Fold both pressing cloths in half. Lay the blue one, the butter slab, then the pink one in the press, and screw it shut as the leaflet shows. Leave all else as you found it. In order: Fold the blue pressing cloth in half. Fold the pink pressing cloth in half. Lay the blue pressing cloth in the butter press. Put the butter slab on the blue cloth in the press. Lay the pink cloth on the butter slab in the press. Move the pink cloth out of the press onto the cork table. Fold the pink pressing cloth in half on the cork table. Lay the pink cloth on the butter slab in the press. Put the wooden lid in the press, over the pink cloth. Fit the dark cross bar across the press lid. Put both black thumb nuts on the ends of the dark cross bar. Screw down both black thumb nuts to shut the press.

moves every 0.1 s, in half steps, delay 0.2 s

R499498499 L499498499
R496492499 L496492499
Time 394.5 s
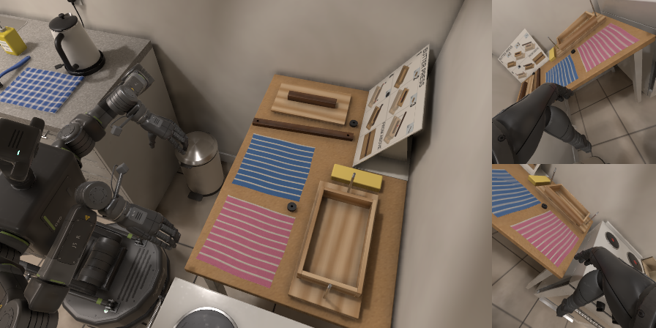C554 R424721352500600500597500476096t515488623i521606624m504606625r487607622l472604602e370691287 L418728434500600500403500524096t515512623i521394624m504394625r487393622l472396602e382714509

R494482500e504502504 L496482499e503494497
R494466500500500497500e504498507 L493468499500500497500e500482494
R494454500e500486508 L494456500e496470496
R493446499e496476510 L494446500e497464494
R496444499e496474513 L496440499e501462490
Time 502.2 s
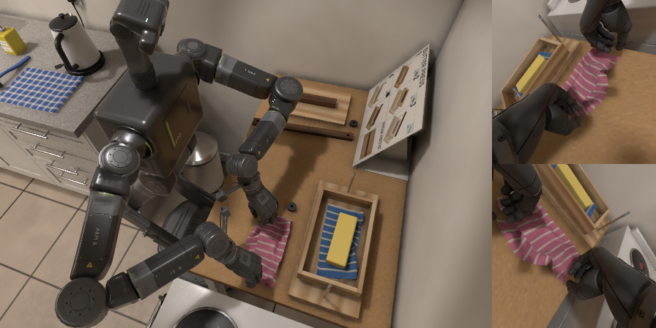C554 R483750332481598493597518484010t515535623i521560625m504560625r487561622l472563609e404683296 L494751376486598512428482567011t515466624i521440625m504440625r487439622l472437609e521697458

R500514503i500501500m500501500 L500516503
Ri500503501
R500498503i500501500
Rt500499500
hold
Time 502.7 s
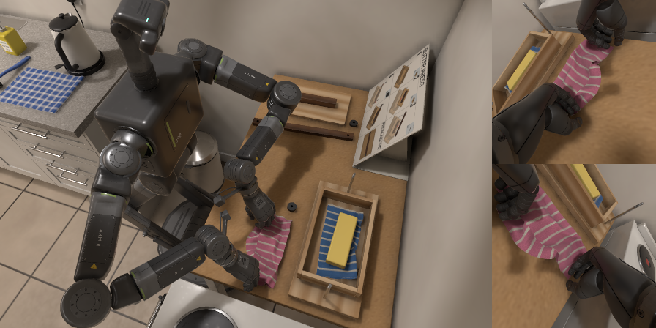C554 R482756331479597491597520484011t515534625i521560625m504560625r487561622l472563609e405685296 L492757377486598514429481568012t515467625i521440625m504439626r487439622l472437609e519700457

hold
hold
R501498501
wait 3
R499498501
L500500503
R499500501
R499502501 L499502501
L499502501
R499500501
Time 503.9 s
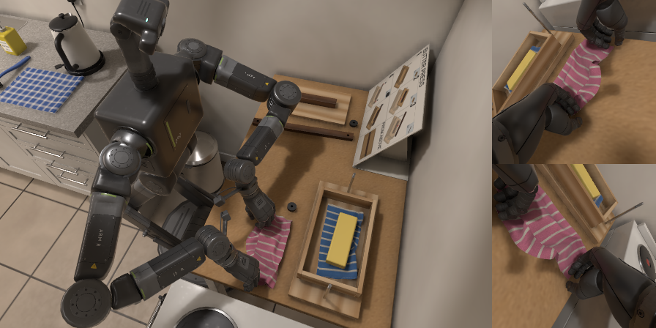C554 R482757331479597491597520484012t515533625i521560625m504560625r487561622l472563609e405685296 L493757377486598514429481568012t515467625i521440625m504439626r487439622l472437609e519700458

R497500503500498500500 L490500507500494500500
R494502503500494500500 L478500514500486500500
R490502504500490500500 L468502525500480500500
R486500506500490500500 L468502530500478500500
R485500507500490500500 L472502534500478500500
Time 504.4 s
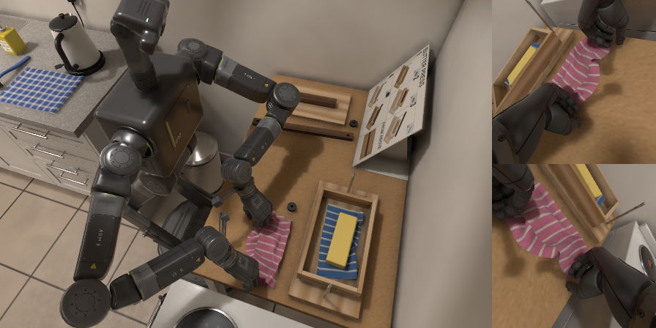C554 R481757331479597491597520486012t515533625i521560625m504560625r487561622l472563609e404685296 L490758378485598513425481563012t515467625i521440625m504439626r487439622l472437609e519701457

R485502507500488500500 L475500537501478501500
R486500506500488500500 L479496536501478501500
R486500506500490500500 L484496534500476500500m500501499
R490500504499492501500 L489496526500482500500
hold
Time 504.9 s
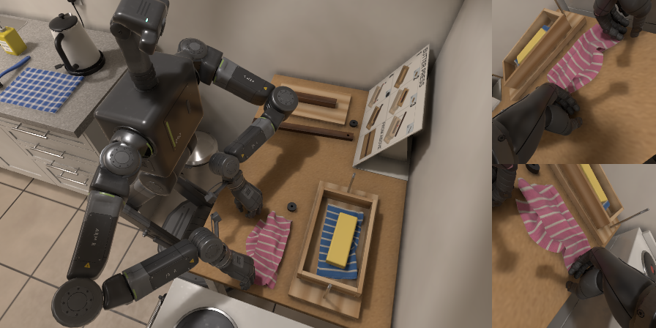C554 R478758332480597489598519496012t515533625i521561626m504560625r487561622l472563609e401684296 L483758386483598509414480548012t515467625i521440625m504439626r487439622l472437609e517706458

hold
hold
Ri500499500 L508476491499504496500t500502499i500497500m500497500r500498500l500498500
L517458477494510492500t500507499i500493500m500492500r500493500l500493500
L531462460490518485500i500493500m500493501
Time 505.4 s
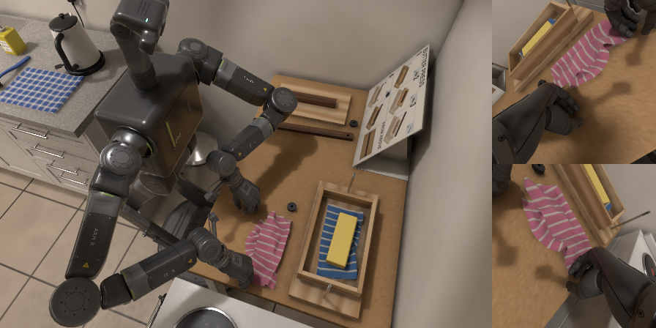C554 R477758332480597488598520498012t515533625i521561626m504560625r487561622l472563609e400683296 L482757388482598509412480543012t515467625i521440625m504440625r487439622l472437609e517707458

Ri500499499 L539486449488524480500t500505500
L539506451488522480500
L532518461490518485500
L519526477493510490500e500498497
L507530493496504496500
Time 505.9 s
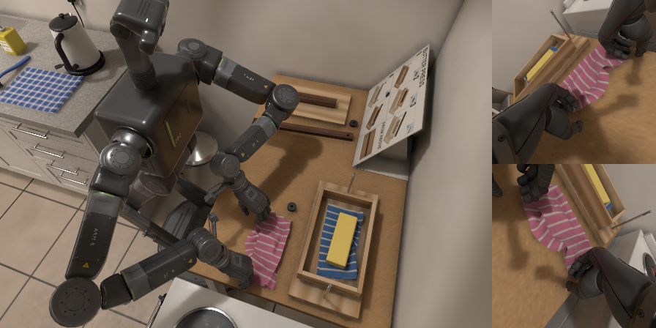C554 R477758332480597488598520498012t515533625i521560625m504560625r487561622l472563609e400683296 L491753377497600502418496557026t515474624i521433625m504433626r487432622l472430609e518702456

L500520500
Ri500500501
L500500503
hold
hold
hold
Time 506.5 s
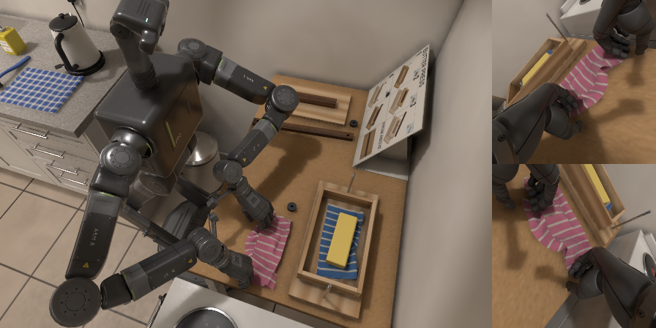C554 R477758332480597488598520498011t515533625i521559625m504560625r487561622l472563609e400683296 L493758375500600500420500560026t515474624i521433625m504433626r487432622l472430609e518702456

Ri501501500
L500500503
Ri500502500 L500502503
L500504503
L501504501t500496500i500504500m500506500r500506500l500505500
L503504500m500505500
L504504499t500496500i500504500m500505500r500506500l500506500
L503504500t500496500i500505500m500499500r500506500l501506500
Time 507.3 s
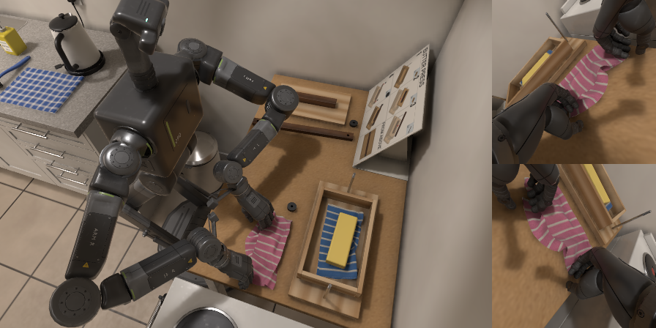C554 R477758332480597488598520498012t515533625i521560625m504560625r487561622l472563609e400683296 L493758375500600500420501560023t515472624i521435625m504435625r487435622l472432609e518703456

L503502500m500498500r500506500l501506500
Ri500502501 L504502499t500496500i500505500r500506500l500506500
L504502499t500496500i500505500r500506500l500506500
L504502499t500496500i500505500r500506500l500506500
L504502499t500496500i500505500r500506499l500506500
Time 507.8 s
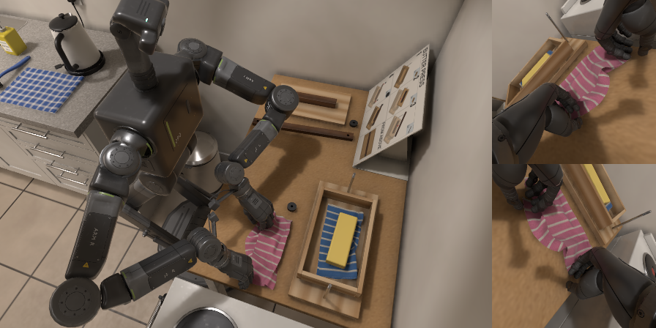C554 R477758332480597488598520498011t515533625i521560625m504560625r487561622l472563609e400683296 L494758374500600500420500560014t515467624i521441625m504436625r487444622l472442610e518703456

L504502499t500496500i500506500r500506499l500506500
Ri501503501 L503502500t500496500i500506500l500505500
Lt500495500i500506499
Lt500495500i500506498
L499504501t500495500
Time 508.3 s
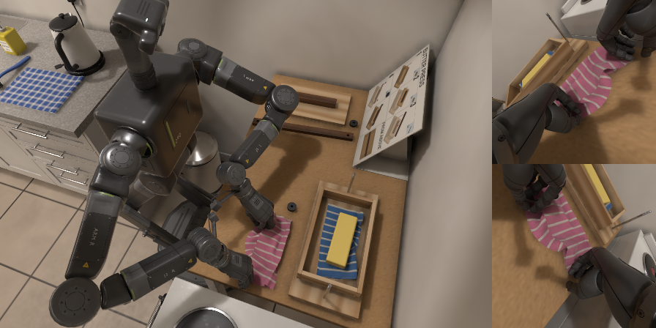C554 R477758332480597488598520498011t515533625i521560625m504560625r487561622l472563609e400683296 L495758373500600500420500560005t515462624i521448626m504435625r487452621l472450610e518702456

Lt500494500
Lt500494500
Ri500503500 Li499502499r500496500l500498500
L501500501t501492497i499505499m500502500l500495500
Lt502484494i498510497m500506499r500498500l500497500
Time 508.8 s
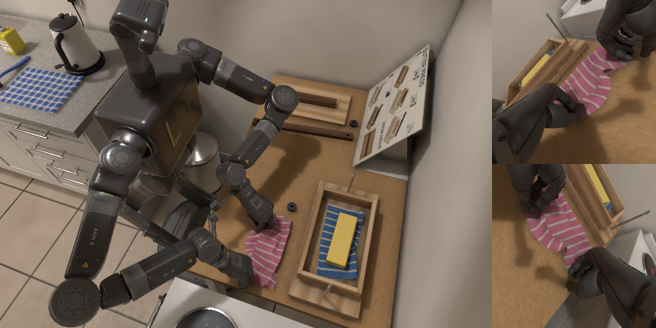C554 R477757332480597488598520498012t515533625i521560626m504560625r487561622l472563609e400683296 L495758373500600500420500560001t514458626i522449626m504435625r487453621l472451610e518702455

Ri500503501 L500498503t502481492i499512495
L494494509i499513495m500505498l500501500
L489488514m500502499
Ri500503501 L485484519
L483484517t505487496
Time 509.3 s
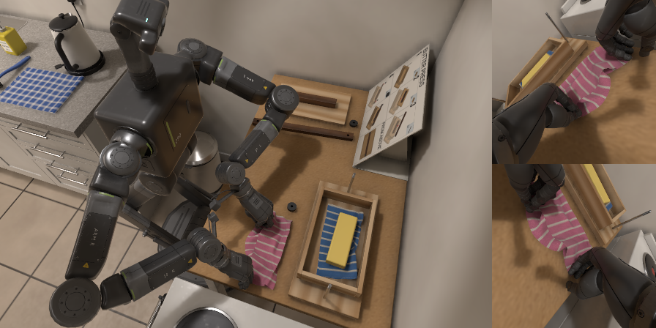C554 R477758332480597488598520498012t515533625i521560625m504560625r487561622l472563609e400683296 L494758374500600500420500560000t511451623i522453624m504441624r487450621l472448610e518702456

L489488511
Lt505489495i498504498r500499500l500499500
L500498503t504498499i498500500m500501501
hold
Lt505493497i499503499m500502500
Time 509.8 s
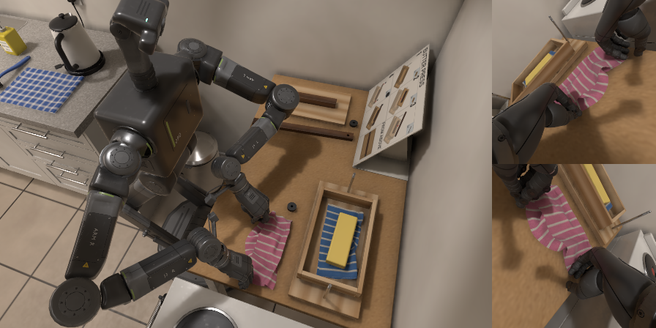C554 R477758332480597488598520498012t515533625i521560625m504560625r487561622l472563609e400683296 L492755376500600500420500560000t511451623i522453625m504440624r487450621l472448610e518702456

R501484501t500494500i500509501m500506500r500505500l500505500 L504486501t505495497i500501499m500501499r500498501l500498500
R501456501t500489500i500517500m500511500r500511500l500510500 L511462500t504508500i501491501m500495500r500490501l499494500
R518444498501502496500i500512500 L532454495500498500500t503522501i502481502m500490500r500482501l499486500
R545458496507506490500i500504500l500506500 L556470491500494500500t503526502i502480501m500489501r501485500l500483500e513472510
R569480492508510486500i500498500 L576492488500492500500i500481501r501490499e512478514
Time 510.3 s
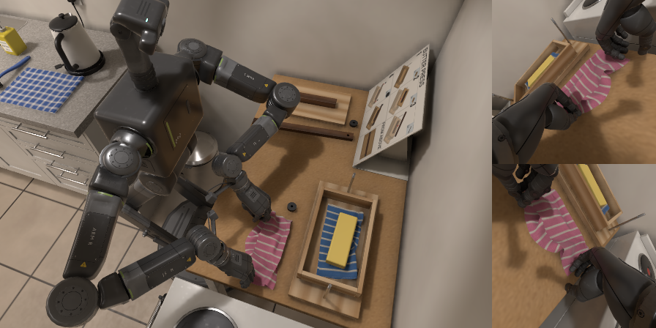C554 R477752332480597488598520498028t515526625i521572626m504568625r487568622l472570610e399682296 L493751376500600500420500560000t511454622i521451625m504438625r487444622l472444610e519701457

R582492490508510483500 L585500485500492500500t501510501i499490500r500494499l501491500e510484515
R585498487508510483500 L585500485499494499500e507490513
R585498487510512481500 L582498485499494499500t501501500i499499499m500499500e506490508
R571504490508510483500i500499500 L569504489499494499500
R549516495504508487500 L549516492
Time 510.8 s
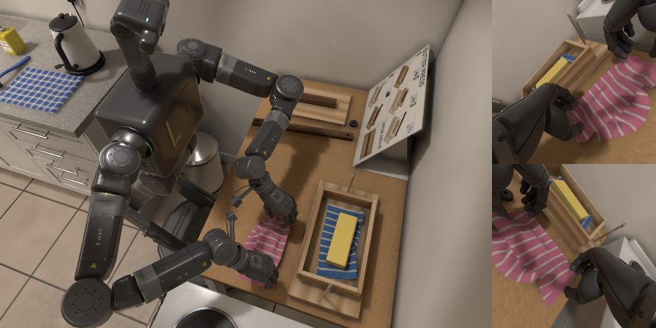C554 R496749330492600496599507491034t515523624i521572626m504571625r487572622l472573610e406684296 L513749372500600500417500555035t514478624i522428626m504429625r487428621l472427610e522696460

R527520498501504493500 L525520497500498500500
R510510501
L501500501
hold
R500498503
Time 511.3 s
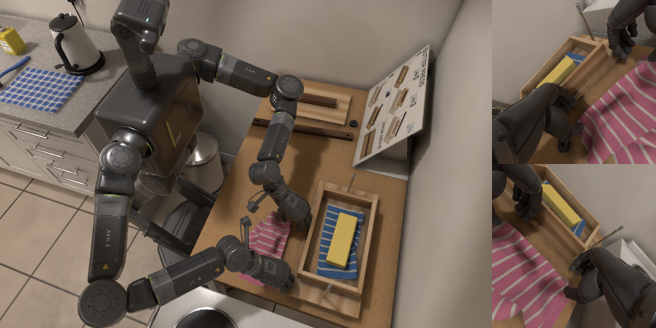C554 R506752329500600500599500487034t515522624i521571626m504571625r487572622l472573610e412688297 L522752371500600500415500553034t514478624i521429625m504429625r487428621l472426610e522696461

R500500503 L500500503
R497508503 L497508503
R494518503 L496518504m500498500
R493524504 L493522504
R493522504 L493520504
R496514504 L494512503m500501500
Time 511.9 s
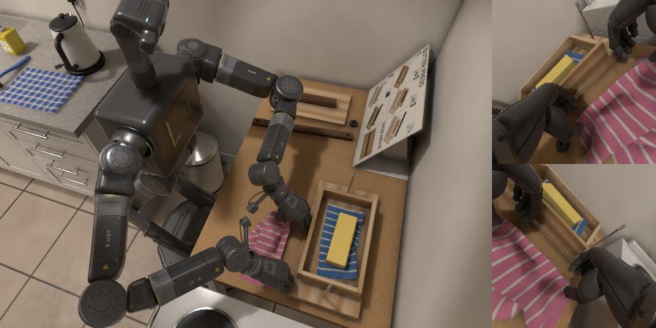C554 R506754329500600500599500487034t515522624i521571626m504571625r487572622l472573610e412689297 L521754371500600500415500553035t514478624i521429625m504429625r487428621l472426610e521697461

R497508503 L497506503m500501500
R499506501 L497504503
R499504501 L500504503
R500504503 L500504503
Rt500503500i500496500m500498500r500497500l501497500 L499504501t500498500i500503500m500503500r500502500l500502499
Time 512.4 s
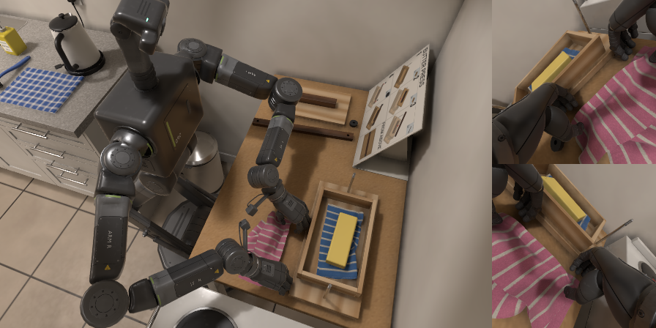C554 R505758329500600500599500487034t515522624i521571626m504571625r487572622l472573610e412691297 L521758371500600500415500553034t515478624i521429625m504429625r487428621l472426610e521699461

R496504501t500505500i500494500m500495500r500495500l501495500 L496502504t501496500i500505500m500505500r500504500l500504499
R493504502i500494500r500495500 L493500504m500505500l500505500
R492504503t501506500i500494500m500495500r500495500l500495500 L494500506t501496500i500505500m500505500r500504500l500505500
R492504503t501505500i500494500m500495500r500495500l500495500 L494500506t500497500i500505500m500505500r500504500l500505500
R492502503t501505500i500494500m500495500r500495500l500495500 L494500506t500497501i500505500m500505500r500504500l500505500
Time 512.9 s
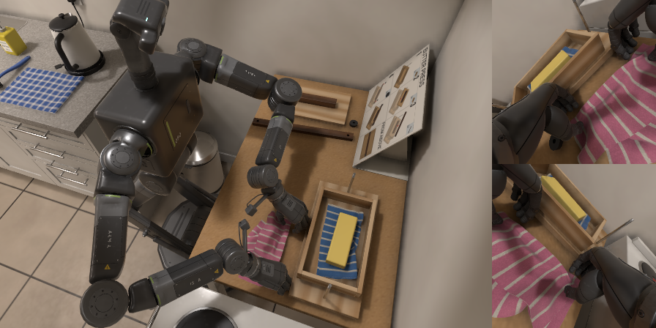C554 R504758329500600500599500487027t514525625i521566626m504567625r487568622l473569610e412691297 L520758371500600500415500553027t514475624i521433625m504433625r487431621l472430609e520700461

R493504502t501505500i500493500m500495500r500495500l500494500 L493500504t500497501i500505500m500505500r500504500l500505500
R493504502t501505500i500493500m500495500r500495500l500494500 L494500506t500497501i500505500m500505500r500504500l501505500
R492502503t501505500i500493499m500495500r500495500l500494500 L494502506t501496500i500505500m500505500r500504500l501505500
R492502503t501505500i500492499m500495500r500494500l500494500 L494502506t501495500i500505500m500505500r500504500l500505500
R492504503t500505500i500492499m500495500r500494500l500494500 L493504504t500495500i500506500m500505500r500504500l500505500
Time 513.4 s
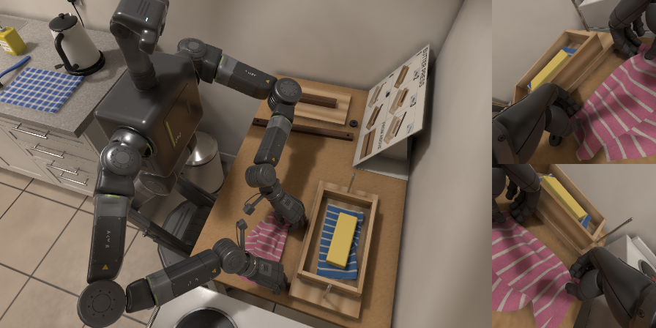C554 R503758329500600500599500487013t514531625i521557626m504560625r487560622l473561610e411690297 L519758372500600500415500553014t514469624i521440625m504440625r487437621l472438609e520700461

R492504503t500506500m500495500r500494500l500494500 L493504504i500506500m500506500r500504500l500505500
R492504503t500506500i500494498m500494500r500494500l500494499 L494504506t500495500i500506499m500506499r500504500l500505500
Rt501506500i500497499m500494500r500494500 L494504506t501495500i500507499m500502499r500504500l500505500
Rt500502499m500493499 Lt501494500r500504500l500505500
Rt501508498i499494498m501496498l500499500 Lt501497499i500503499m500503499r500506500
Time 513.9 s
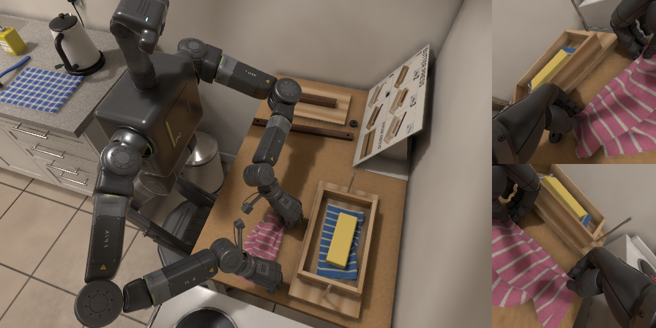C554 R501758330500600500599500487001t515536625i522551626m504554626r487552622l472552610e409690297 L518758373501600500415501553002t514464625i521447626m504446626r487443621l472446609e520701462

Rt501515496i499491497m501495497 Lt501491497i499506498m501506499r500507500
Rt502521493i498489495m501494496 Lt502485494i498510496m501507498
Rt502522492i498488495 Lt502482493i498512495m501507497
Lm500506497l500501500
Li499511496
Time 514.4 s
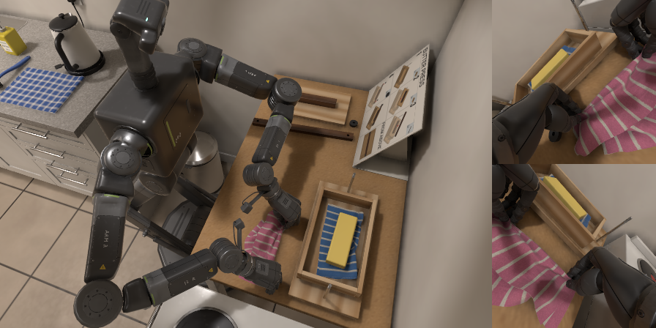C554 R501758330500600500599500487000t515537626i522551626m504553627r487547622l472549609e409690297 L517758373500600500415500553000t515461625i521448626m504448626r487452621l472450609e520701462

R496504501
R496502501t502520493 L499502501
R497492503 L497492500
R497478506 L494478497
R499460507 L494460497
R499444507 L496444499
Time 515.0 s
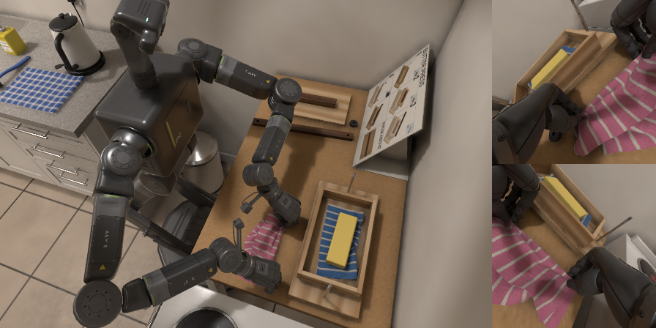C554 R501757330500600500599500487000t515538625i522552626m503553627r487547622l472549609e409690297 L517758373500600500415500553000t514461625i520448626m503448626r487453621l472451609e520701462

R499434504 L497434500
R499430504 L499430501e510462493
R500430503 L499430501e510460496
R500430503 L501430501e508462494
R499430501 L500430503e507464496
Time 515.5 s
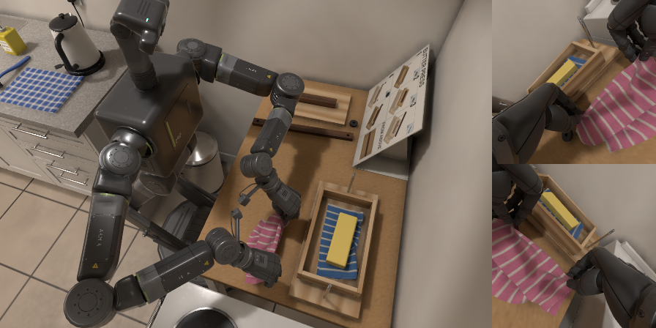C554 R500743331500600500599500487000t515537625i522552626m503553627r487547622l472549609e407685296 L516743372500600500415500553000t514461624i520448626m504450625r487453621l472451609e522695461

R499432501 L500432503e506464494
R500430503 L499430501
R500430503 L499430501
R499446504 L497444503
R500470503
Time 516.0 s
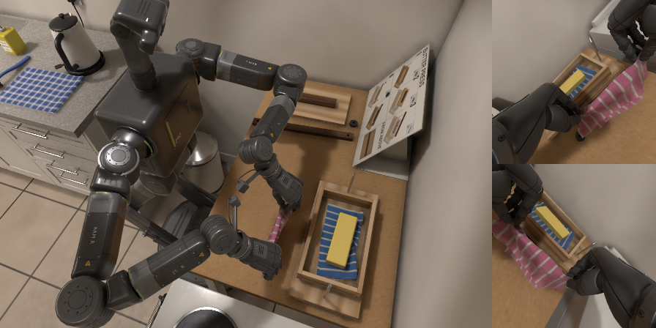C554 R501726331500600500599500487000t515537625i522552626m503553627r487547622l472549609e407681296 L516726372500600500415500553000t514461624i520448626m504450625r487453621l472451609e524685460

L500492503
R499498501
hold
hold
hold
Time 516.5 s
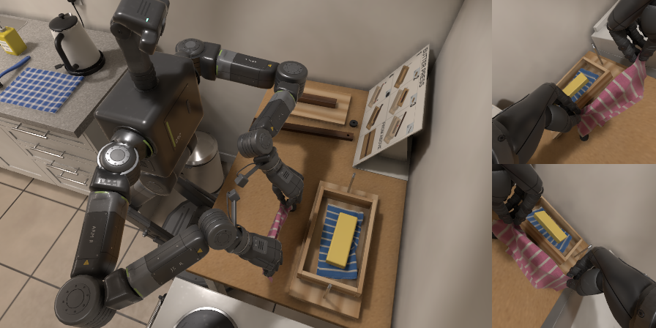C554 R501721331500600500599500487000t515537625i522552626m503553627r487547622l472549609e408679296 L516721372500600500415500553000t514461624i520448626m504450625r487453621l472451609e524682459

hold
hold
hold
hold
hold
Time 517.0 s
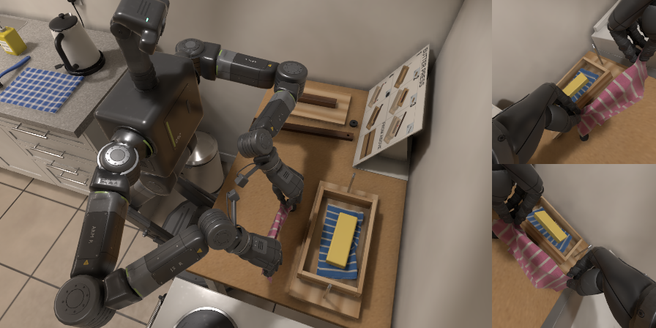C554 R500721331500600500599500487000t515537625i522552626m503553627r487547622l472549609e407679296 L516721372500600500415500553000t514461624i520448626m504450625r487453621l472451609e524682459

hold
B498500500
B490500499
B482500497
B481500497
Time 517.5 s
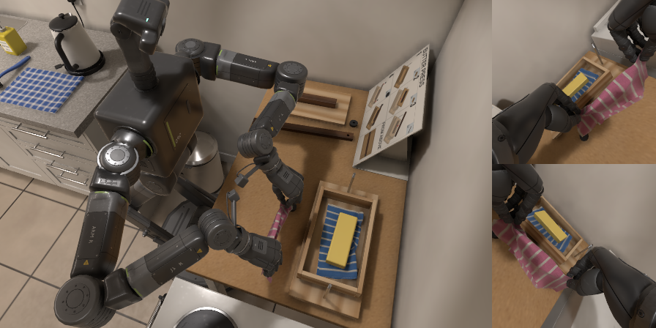C554 R500721331500600500599500487000t515537625i522552626m503553627r487547622l472549609e407679296 L516721372500600500415500553000t514461624i520448626m504450625r487453621l472451609e524682459

L490494504499500499500
hold
hold
hold
hold
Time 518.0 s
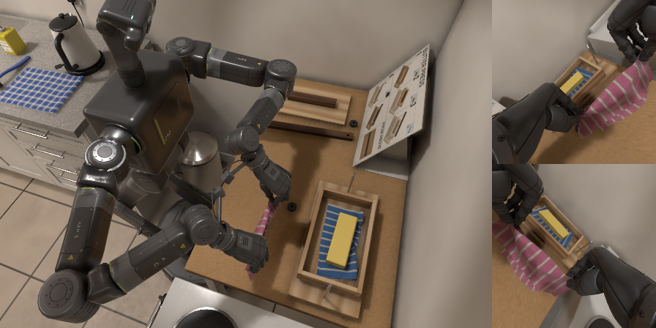C554 R493720333501600500599499486000t514537625i522552626m503553627r487547622l472549609e400679298 L509720374501600500415501553000t514461624i520448626m504450625r487453621l472451609e518682461

hold
R493494504
hold
hold
hold
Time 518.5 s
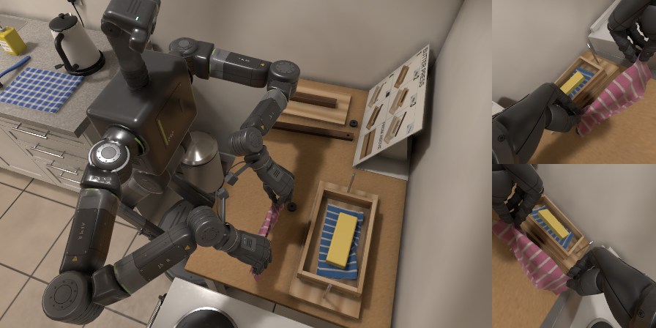C554 R494720332500600500599500486000t514537625i522552626m503553627r487547622l472549609e401679298 L510720374500600500415500553000t514461624i520448626m504450625r487453621l472451609e519682461

hold
hold
hold
hold
hold
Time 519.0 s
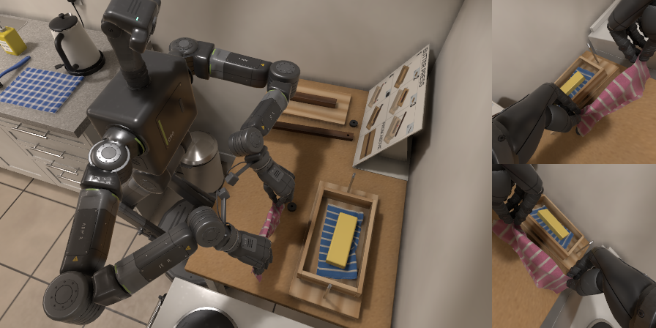C554 R494721332500600500599500486000t514537625i522552626m503553627r487547622l472549609e401679298 L510721374500600500415500553000t514461624i520448626m504450625r487453621l472451609e519682461

hold
hold
hold
hold
hold
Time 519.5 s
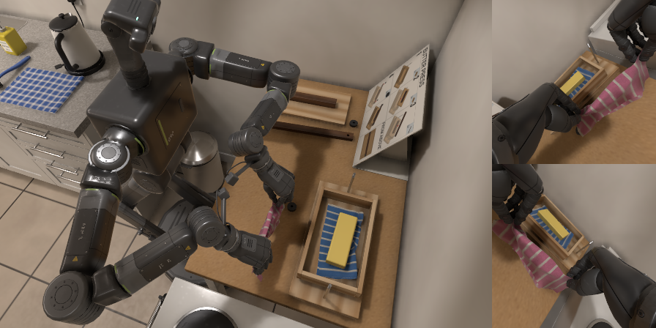C554 R494721332500600500599500486000t514537625i522552626m503553627r487547622l472549609e401679298 L510721374500600500415500553000t514461624i520448626m504450625r487453621l472451609e519682461

hold
hold
hold
R470496510502500510500 L470496513504500510500
R442494519503500520500 L441494526510500518500
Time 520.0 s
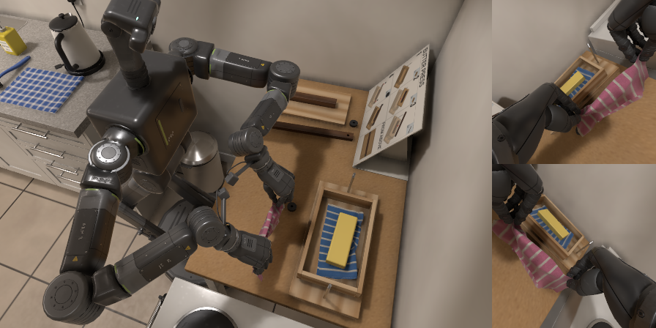C554 R494721332500600500599500486000t514537625i522552626m503553627r487547622l472549609e401679298 L510721374500600500415500553000t514461624i520448626m504450625r487453621l472451609e519682461

R428492525506500525500 L424492532512500522500e497494489
R427492527506498525500 L424492532512500522500e500478492
R427492524506498525500 L427494532512500522500e501468493
R432498524506498525500 L433498529512500522500e500468492
R452516518506500520500 L452516523510500518500e498488493
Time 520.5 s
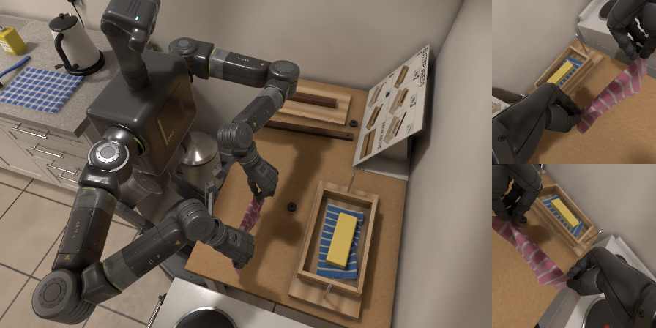C554 R479720337483598503598518487000t514537625i522552626m503553627r487547622l472549609e397677298 L495720380484598508417483552000t514461624i520448626m504450625r487453621l472451609e518681459

R478536509503500511500 L476536513506500511500e499512499
R503554500 L503554503501500504500
R520558494499500499500 L521558495499500499500
R532558490498500493500 L532560492497500494500
R537556488498500490500 L538556490494500492500
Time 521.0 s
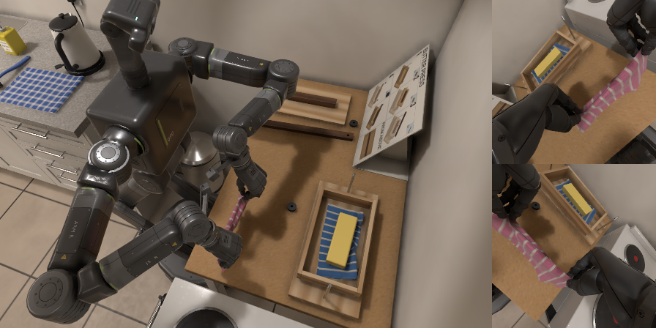C554 R471728339472596506595529488000t515537625i522552626m503553626r487547622l472549609e394677298 L487727383474596513419471551000t514461624i520448626m504450625r487453621l472451609e518680459

R539554485498500487500 L542554488493500490500
R542552485497500486500 L546554487493500487500e496536510
R546548484497500486500 L549550487493498487500
R549546484497502486500 L549548487493498487500
R549546484498502484500 L551546485493500487500
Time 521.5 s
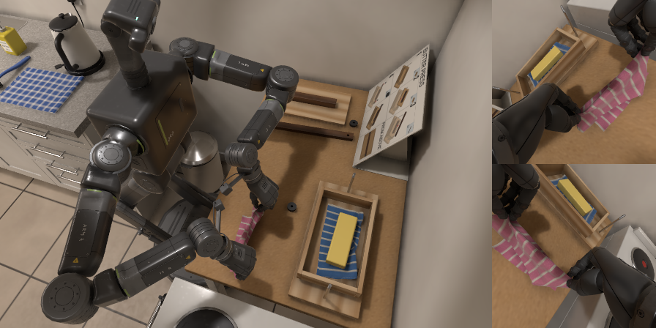C554 R481742335480598505597520488000t515537625i522552626m503553627r487547622l472549609e398682298 L497742379482598509417480552000t514461624i520448626m504450625r487453621l472451609e518688461

R549542484497500486500 L551544485493500487500
R548536482497500489500 L554538485493500490500
R549530484498500493500 L552532486496500493500
R548522482498500493500 L551524485497500494500
R546516484497500492500 L548518485497500492500e497502492
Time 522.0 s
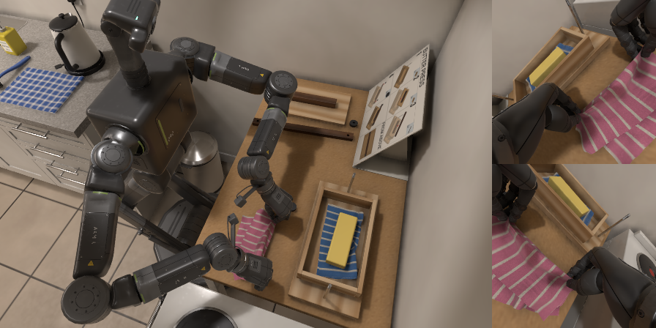C554 R494753331490599504599510487000t515537625i522552626m503553627r487547622l472549609e404688299 L510753375490599503415490552000t514461624i520448626m504450625r487453621l472451609e517694463

R541510487494500489500e521508504 L545510485496500487500e498498490
R535506490493500485500 L539504488494500483500t502483494e498498493
R521500493t502514495i499492497m501496497r500503500l500503501 L523502494496500487500t502488496i500507497m500500499r500497501l500496500
R507500498t501503498i499502499m501503498r500508500l499507501 Lt501499499i501498499m500494500r500491501l499490501
Rt500496499i499512501m500507499r500512500l500510500 Lt501506500i501492499m500490500r500486501l500485501
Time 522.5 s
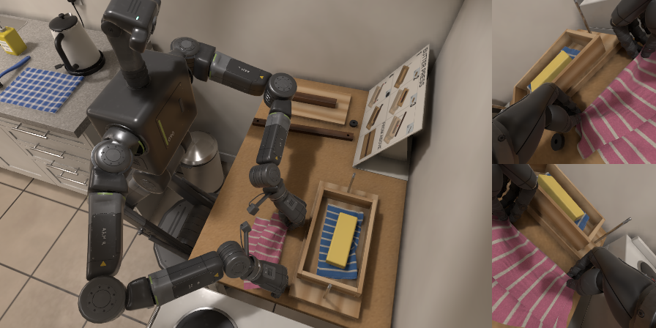C554 R506757327499600500599501487000t515537625i522552626m503554627r487547622l472549609e410692300 L521757371499600500415499553000t514461624i520447626m504450625r487453621l472451609e516695462

Rt500494499i499510499m500507499r500509500l500511500 L500498503t500508500i500491499m501491500r500489500l500489500
Rt500493500i500509499m500506500r500508500 Lt500508501l501494499
Rt500497500i500502499m500502500r500504500l501505500 Lt500504500i500497500
Lt500501500
Ri500499500
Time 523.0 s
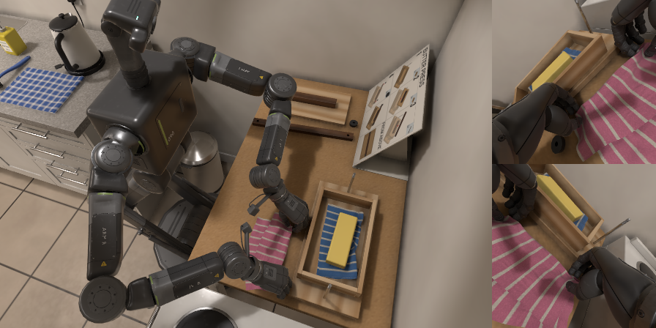C554 R506757326500600500599500487015t515532624i521562625m504562625r487560622l472562610e410692300 L522757371500600500415500553014t515468624i521438625m504439625r487439622l472437609e516695461

Ri500499500
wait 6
Rt500495500i500505500m500505500r500505500l500505500 Lt500505500i500495500m500495500r500494500l500495500
R497496503
L500496503t500504500
Ll500498500
R501492501 L501492501
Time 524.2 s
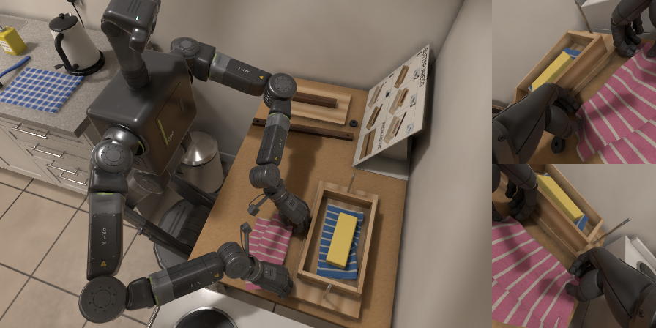C554 R506757327500600500599500487023t515528624i521566625m504566625r487566622l473568609e410692300 L522757371500600500415500553023t515472624i521434625m504434625r487434622l472432609e516695461

R506486500 L503488500
R506470500 L503472500
R500452503 L500452503
R492438506 L493436504
R480434509 L483434509m499500500
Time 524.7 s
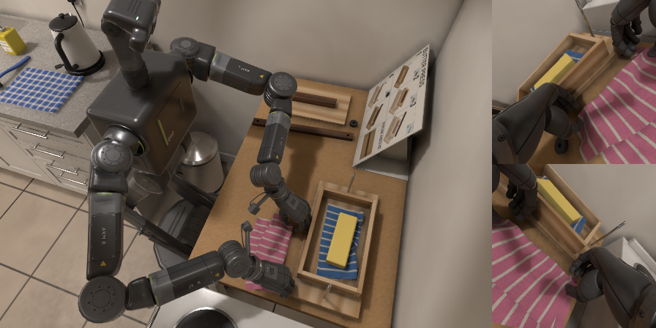C554 R507754326500600500599500487024t515527624i521566625m504567625r487567622l473569609e411691300 L522754371500600500415500553024t515473624i521433625m504434625r487433622l472431609e516694461

R479446510 L479448510
R487472507 L487472507e504482499
L494492503
R500500503500500500500
hold
